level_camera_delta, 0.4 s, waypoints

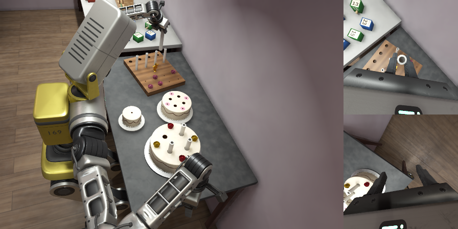R 182 793 330, 13 99 -5, -36 0 -93, 80. L 58 762 1311, 34 80 49, 82 0 -57, 20. Base. Camera 1062, 11 74 66, 99 -14 0

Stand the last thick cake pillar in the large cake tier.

R500500500 L514488352499521501492 B500500500
